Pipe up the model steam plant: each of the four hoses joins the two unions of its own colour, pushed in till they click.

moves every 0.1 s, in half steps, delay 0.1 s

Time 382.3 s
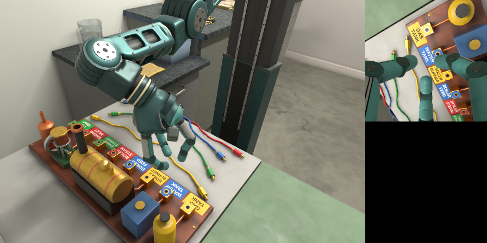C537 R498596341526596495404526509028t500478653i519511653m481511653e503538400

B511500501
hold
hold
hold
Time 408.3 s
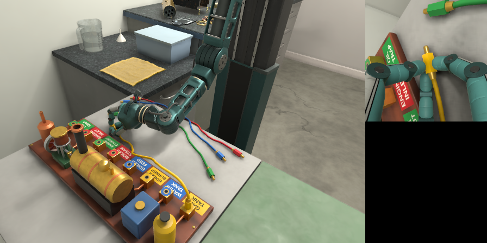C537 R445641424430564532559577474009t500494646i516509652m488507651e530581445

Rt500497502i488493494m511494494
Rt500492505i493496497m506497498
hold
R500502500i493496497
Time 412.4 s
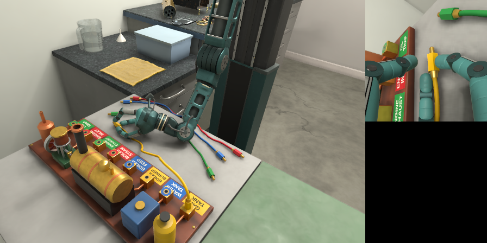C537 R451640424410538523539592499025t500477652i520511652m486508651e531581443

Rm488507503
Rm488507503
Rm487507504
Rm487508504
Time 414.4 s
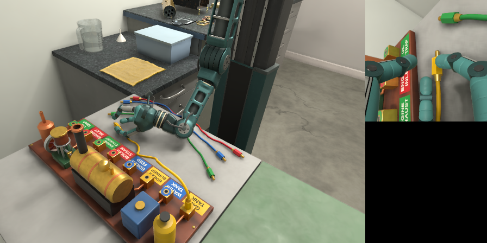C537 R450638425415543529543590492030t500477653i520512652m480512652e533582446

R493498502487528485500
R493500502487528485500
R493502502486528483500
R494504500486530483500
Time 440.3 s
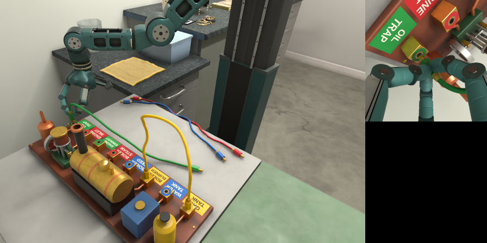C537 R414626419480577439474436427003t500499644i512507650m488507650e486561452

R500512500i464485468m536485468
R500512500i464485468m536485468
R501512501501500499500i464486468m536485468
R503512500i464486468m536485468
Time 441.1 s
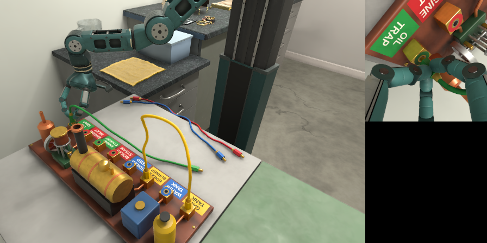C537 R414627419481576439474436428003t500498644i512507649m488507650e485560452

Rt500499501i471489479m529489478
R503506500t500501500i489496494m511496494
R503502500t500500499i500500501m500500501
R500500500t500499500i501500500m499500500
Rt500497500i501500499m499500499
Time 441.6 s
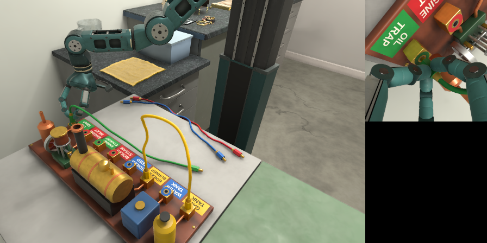C537 R414627419481577439474436428007t500498643i515508651m486508651e485561452

R501496499503500500500t500497501i501500499m499501499
R500492497508500500500t500497500i502501499m498501499
R499486496511500500500
R497482492513500498500m499500500
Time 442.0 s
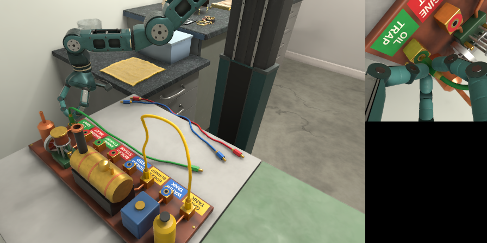C537 R414626419481580443474440425012t500494644i516509650m485509650e485560450

R497484492511500497500
R496488493510500498500
R499494496t500496502i500500501m500500501
hold
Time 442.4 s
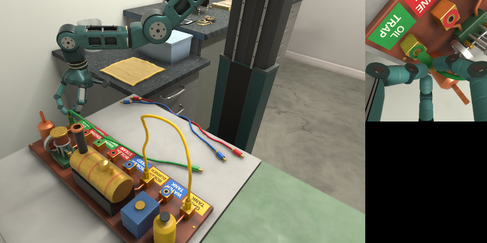C537 R413623417482584448473445421013t500493644i517510650m484509650e483558448

Rt500493504i501500501m499501501
hold
Rt500493504i501501501m498501501
Rt500492504m497502501
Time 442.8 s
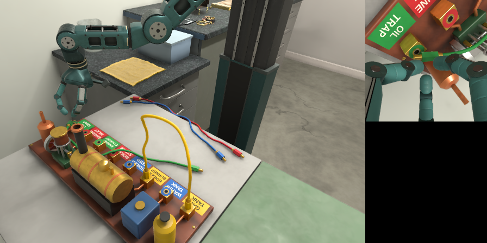C537 R414623417482584448473445421019t500486649i518510651m483510651e483558448

R500500500t500493503i502501501
Rt500495502
Rt500497501i501501501
hold
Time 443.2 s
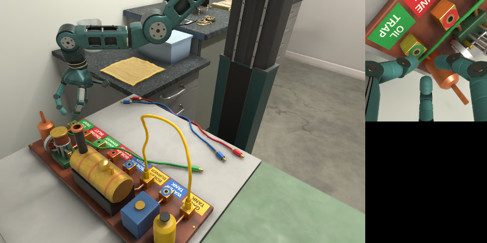C537 R414623417482584448473445421027t500478652i519511652m481511652e483558448

hold
hold
R496500501503494503500t500497500i502501500m498501500
R494502503506486508500
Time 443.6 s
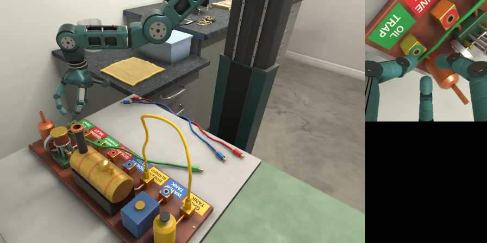C537 R413623417482584449475446420029t500477652i520511652m480511652e483558448

R493502504509478514500
R492502506509472517500
R489502506510470518500
R489504506510470518500
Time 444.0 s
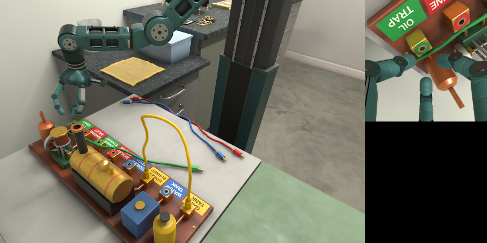C537 R411624419482585451496449414033t500475652i521512652m479512652e485560447

R487504504510470518500
R489504506510470518500
R492504506510470518500
R492504506510470518500
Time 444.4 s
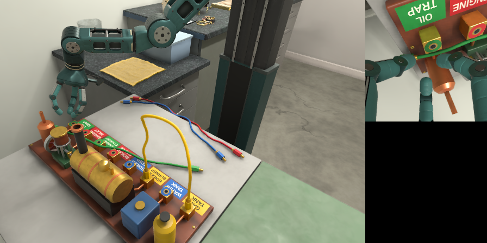C537 R409625420482586453522457412033t500475652i521512652m479512652e487562448

R489502506510472518500
R490504504510472518500
R490504504509470520500
R490504504510470518500
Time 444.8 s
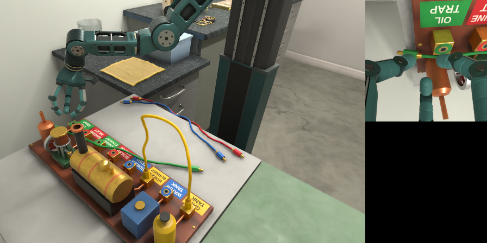C537 R407626421480587455546468417033t500475652i521512652m479512652e490565448

R489504506510472518500
R490504504510472518500
R490506504510472518500
R489506503512470520500
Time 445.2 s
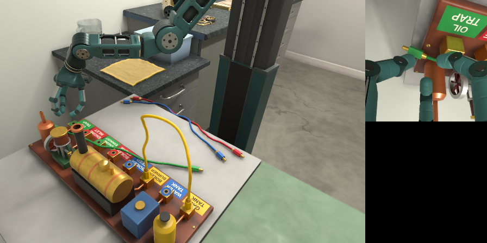C537 R405627422478588458566482427033t500475652i521512652m479512652e493567449

R487506502512470520500
R487508499510472518500
R487510496514472517500
R489510495516472515500
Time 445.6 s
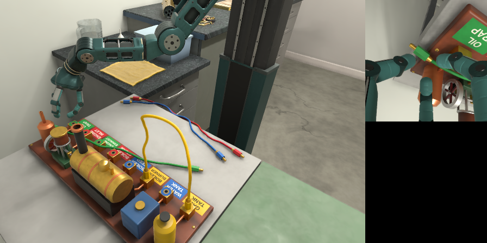C537 R402629422475589461582498443033t500475652i521512652m479512652e494568450

R491508492516476512500
R493508493514482511500
R494506494511486508500
R499504496507492504500
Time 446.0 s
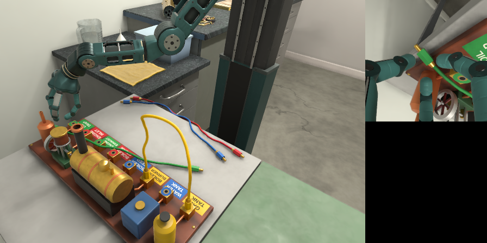C537 R400630421474591467589510456033t500475652i521512652m479512652e494567449

R500502497504496501500
hold
hold
R497506497500498503500
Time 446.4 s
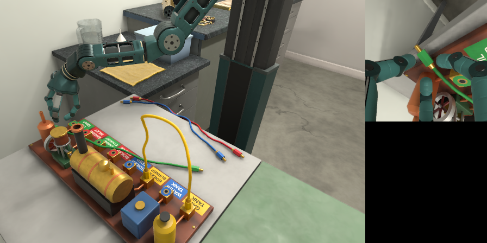C537 R400631421474591468590511458033t500475652i521512652m479512652e494567448

R493512493500494506500
R491518489500492506500
R490520487499490507500
R488522489499490507500
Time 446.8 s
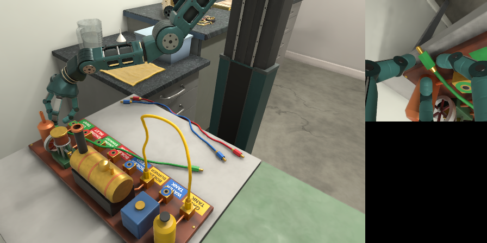C537 R398634418472590466592515463033t500475652i521512652m479512652e492566448

R490522490500490508500
R491518492500492508500
R496516493500494506500
R497510494499494504500
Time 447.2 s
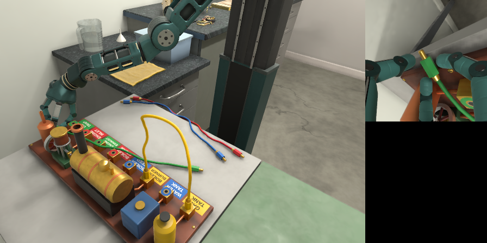C537 R396638417469588465593520469033t500475652i521512652m479512652e488563447

R499506496
hold
hold
hold
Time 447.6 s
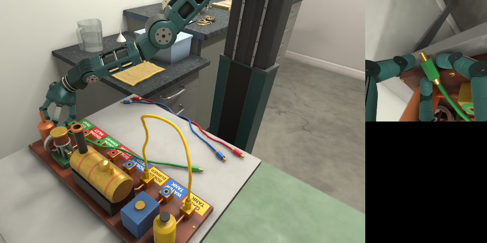C537 R396639416469588464593521470033t500475652i521512652m479512652e487562447

R501502499t500505500i496497500m504498500
Rt500510500i491495500m509495500
R501502499t500511500i490494500m510494500
Rt500506500i495497499m505497500
R501504499t500508495i485492491m513492492
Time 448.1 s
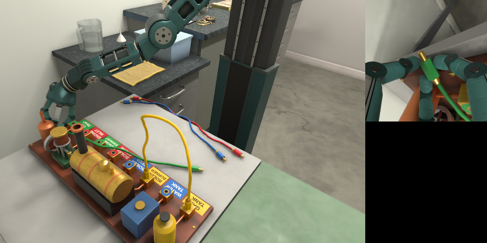C537 R396639416469588463593521470020t500483653i517510654m484509653e487562447

Rt500519487i472484478m526485480
Rt500527481i464479468m533481471
Rt500525483m527484477
Rt500521486i464479469m522488483
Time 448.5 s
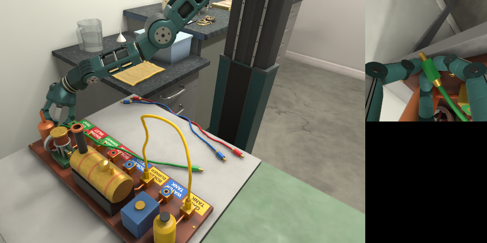C537 R396639416469588464593521470009t500488648i516509652m494504646e487561447

Rt500520487i465479471m520489486
Rm520490486
R500498500i465479470m520490485
R500494500i465478470m520490486
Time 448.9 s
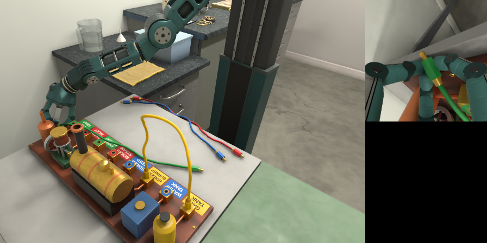C537 R396639416469588464593521470009t500488648i516509652m493504647e487561447

R501488501t501520488i465478470m520490486
R503478500i465478469m520491486
R503472500t501520488i465478469m520491487
R501468499t501520487i465477468m520491486
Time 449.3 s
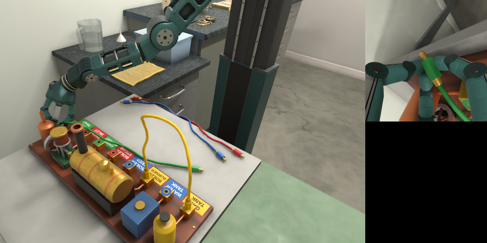C537 R396636416469588464593521470009t500488648i516509652m493504647e490564447

R500472500t501520487i465477468m520491486
R500482500t501520487i465477468m520492486
Rt501520487i465477468m520492487
R500500500t501520487i465477467m520492487
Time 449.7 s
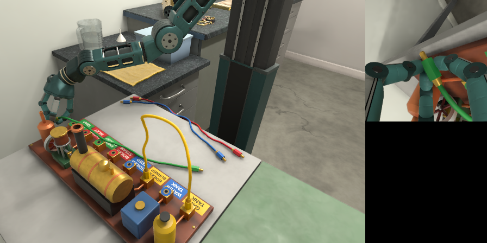C537 R396631416469588464593521470009t500488648i516509652m493504647e492566448

Rt501520487i465477467m520493487
R500496500t501520487i465476467m519493488
R504478504506498503500t502520487i465476467m519493488
R513456510514496505500t502520488i465476467m519494489
R531436516523494511500t502520487i465476466m519494489
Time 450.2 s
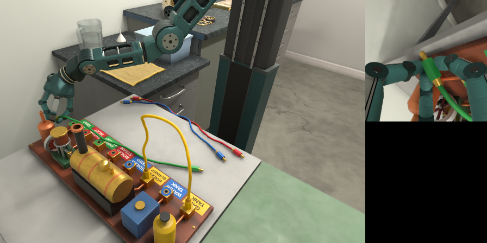C537 R397628417468588466593523472009t500488648i516509652m493504647e495568448

R551430524529494514500t502517489i467477470m515496492
R570440531533494515500t502520487i465476466m518494489
R581458534533494515500t502520487i464476465m518495489
R587482537533494515500t502520487i465476465m518495489
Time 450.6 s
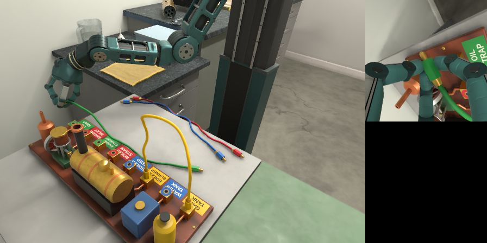C537 R408615423460590484591537482009t500488648i516509652m493504647e512578451

R587504537531492514500t502520487i465475465m518495490
R586530535533492512500t502520487i465475465m518496490
R580552532531494514500t502520487i465475465m517496491
R566570524531494514500t502520487i465475465m517496491
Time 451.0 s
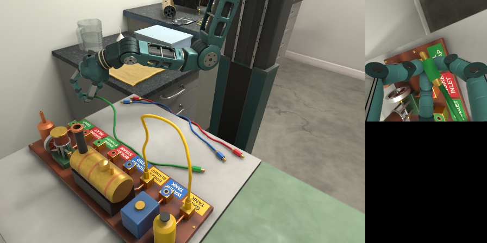C537 R426618431451587502587549497009t500488648i516509652m493504647e532583456

R551584519527494512500t502515491i469477472m510501496
R534582511523494511500t502512494i473479476m506504499
R520574505519496507500t502512494i472479476m506504500
R509558503513498504500t502512494i469477471m507504499
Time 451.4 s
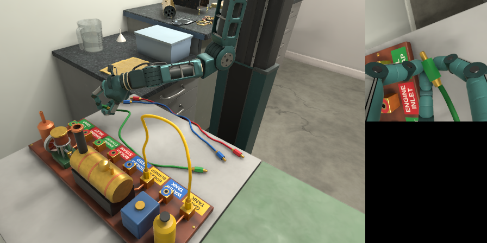C537 R436634435443581516582556510010t500487649i516509651m492505649e539584459

R503542500507498504500t502513493i468477470m508503498
R500526500504498504500t502515491i470477471m509502496
R500514500t500518490i476486485m520488484
R501506501503500500500
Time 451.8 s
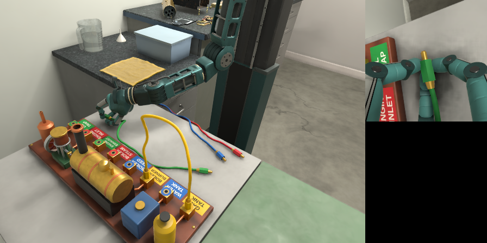C537 R436642435441578519581557514011t500485650i513508649m491505650e538584458

R501504501
Rm518490487
hold
Rt500519489i473485482m519489485
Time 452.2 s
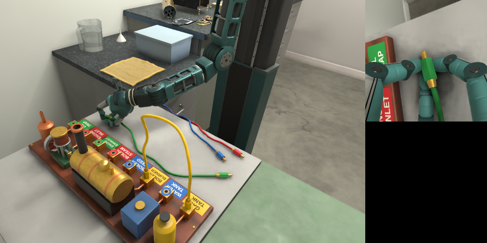C537 R437642435441578520581557515009t500486650i514508650m493504648e538584458

Rt500512493i481489489m511493491
Rt500498499i496498498m497502500
Rt500489502i507504502m486508504
Rt500488502i509505502m483510504
Rt500489503i509505502m481511505
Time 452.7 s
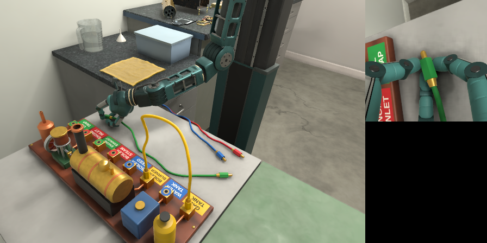C537 R436642435441578520581557515018t500479651i517510651m490506648e538584458

Rt500496501i505503501m481511506
Ri501501500m480511506
Rt500501500m479512507
Rm478513507
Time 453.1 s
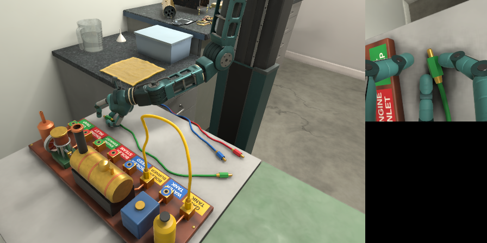C537 R436641435441578520581557514031t500472653i524514652m486508648e538584458

Rm476514507
Rm475515507
Rm473515507
R501510496m472516507
R501510496m471517507
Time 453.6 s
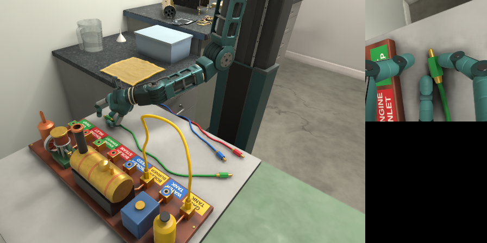C537 R436641436441578520581558514032t500473653i523514652m483510649e538584458

R501510496m470517507
R501508496m470518507
R501502496m469518507
R504496496m469518506
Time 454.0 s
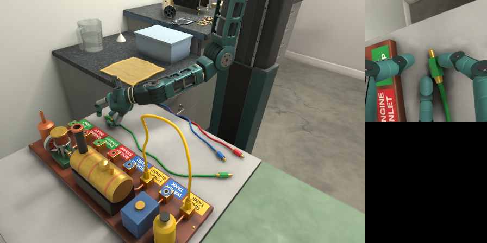C537 R436640436441578520581558514035t500473653i523514652m479512651e538584458

R503500497
hold
Rm478513503
R501510496m480512503
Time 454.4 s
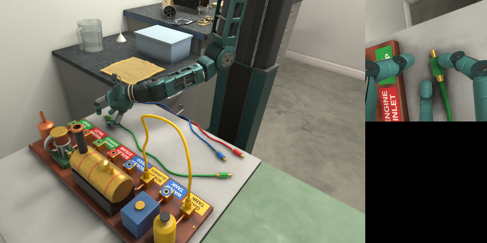C537 R436638435441578520581557514041t500473653i523514652m472516654e539584459

R501510496500502500500t500503500i498499500m494504502
R503508497496508504500t500505500i496498501m505497500
R504504501495518509500i496498500m507496499
R503500506493526513500t500504499i495497499m508495497
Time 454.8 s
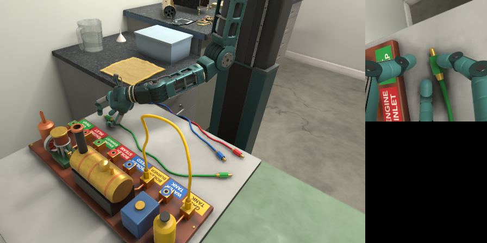C537 R437639435440577522580560508033t500477653i521512653m476514654e538584458

R501496504490530519500t500510496i488493494m516491493
R503496506489532520500t500499500i499500500m502499499
R503500503490534519500t500497501
R503506503492534517500
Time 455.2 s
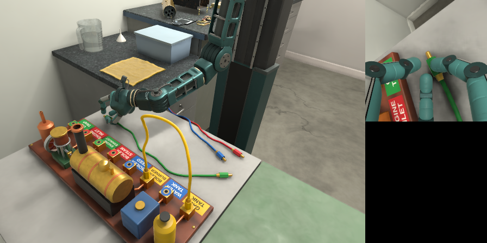C537 R438638437436570531570570486022t500480652i516509651m483510651e534583454

R500510500492532517500
R500512500492528514500
R500510500493522513500
R501506501495516509500
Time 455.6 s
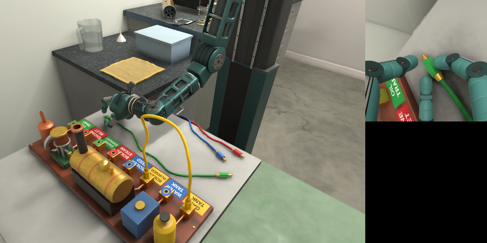C537 R438640437435565540557576468027t500478652i518511652m481511652e526581446

R500504500497510506500
hold
hold
hold
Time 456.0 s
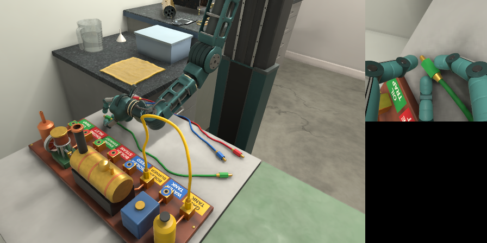C537 R438641437436564542553577465027t500478652i518511652m481511652e524580444

R500502500t500505500i496497500m504498500
R503504500t500511500i491495500m509495500
Rt500508500i494496500m507496500
Rt500505497i491495495m508495496
R499504501t500512491i479488484m520488485
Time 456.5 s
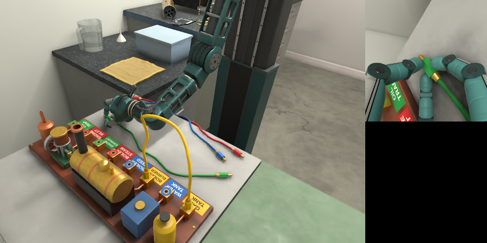C537 R438641437436564542553577465015t500487652i515509654m485509653e524580444

Rt500520485i468482473m531482474
Rt500519487i467481471m533481472
Rt500510493i467481471m533481472
Rt500507496
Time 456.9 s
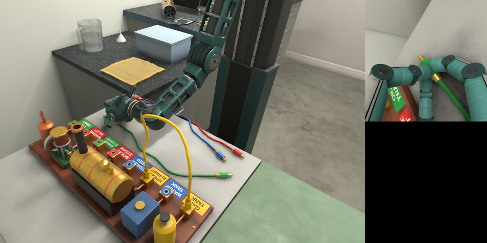C537 R438641437435564542553577465003t500500643i512507650m487507650e524580443

Ri468482472
R501502499m532482473
R501500499i468482472m532482473
R500496500i468482472m532483473
R500490500t500506496i468482472m532483473
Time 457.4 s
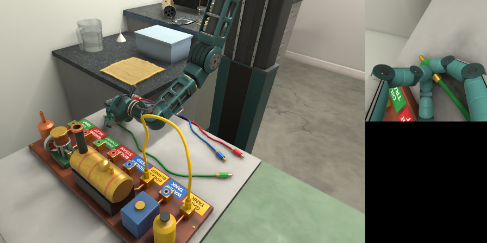C537 R438641437436564542553577465002t500500643i512507650m488507650e524580444

R500482500i468483472m532483473
R500478500i468483472m532483473
R501476501t500505496i467483472m532483473
R501478501i467483472m532483473
